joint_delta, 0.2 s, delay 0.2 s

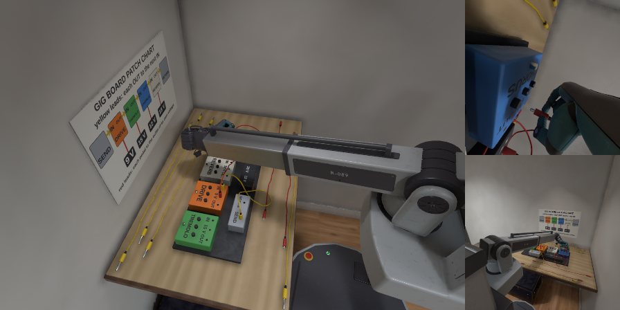R joints 10 74 286 -67 -108 36, 637 -283 113, -89 -28 -36, 30 -96 1, 0, tips 18 38 103, 19 59 103, 7 32 70, -8 29 64, -17 31 56. Torso joints 695. Base. Camera 358 534 902, 24 -65 -72, -94 -33 -1

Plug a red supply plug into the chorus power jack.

R496486501502495497500t501505497i500497499m500500500r500500499l501500500 B500500500
